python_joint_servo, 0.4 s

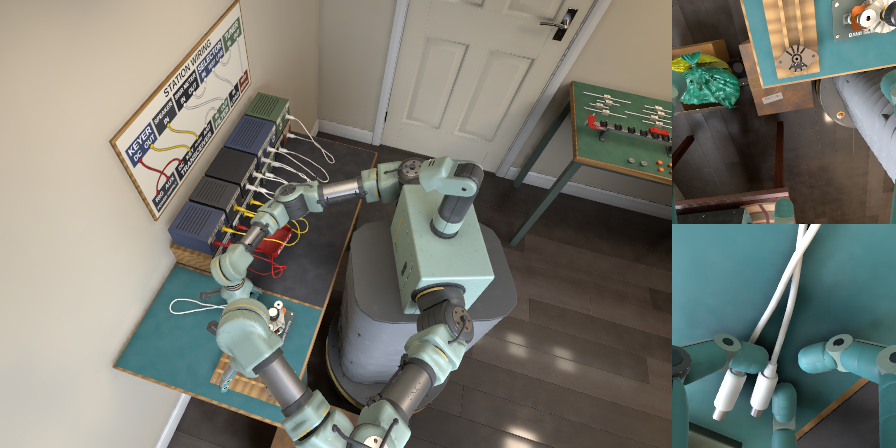R joints 73 5 -76 68 108 -116 -157, 561 8 0, 0 0 -100, -24 -97 0, 25, tips 0 -21 133, 18 10 133, -18 11 133. L joints 120 49 -93 98 -118 136 -89, 458 283 310, 0 0 -100, 0 -100 0, 142, tips 0 82 147, 71 -41 147, -71 -41 147. Torso joints 264. Base. Camera 353 513 1190, -7 -56 -83, -100 5 5
right.servo_j([1.275, 0.086, -1.330, 1.181, 1.884, -2.022, -2.746])
right.gripper.move(0.025)
right.move_thumb(0.000, -0.021, 0.133)
right.move_index(0.018, 0.010, 0.133)
right.move_middle(-0.018, 0.011, 0.133)
left.servo_j([2.095, 0.851, -1.618, 1.707, -2.059, 2.366, -1.549])
left.gripper.move(0.142)
left.move_thumb(0.000, 0.082, 0.147)
left.move_index(0.071, -0.041, 0.147)
left.move_middle(-0.071, -0.041, 0.147)
torso.move(0.264)
base.move(0.000, 0.000, 0.000)

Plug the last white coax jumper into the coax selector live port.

right.servo_j([1.271, 0.081, -1.332, 1.177, 1.882, -2.021, -2.752])
right.gripper.move(0.016)
right.move_thumb(0.000, -0.016, 0.133)
right.move_index(0.013, 0.008, 0.133)
right.move_middle(-0.014, 0.008, 0.133)
left.servo_j([2.095, 0.851, -1.618, 1.706, -2.059, 2.366, -1.550])
